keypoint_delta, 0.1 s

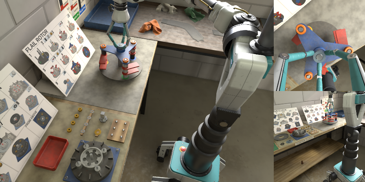R -51 643 932, 0 100 0, 98 0 21, 34, tips 0 -24 199, 20 11 199, -19 11 199. Base. Camera 1624, 4 73 68, 100 -5 0

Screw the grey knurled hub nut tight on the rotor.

R499500500519501518482501482t500529489i466481484m534480484 B500500500
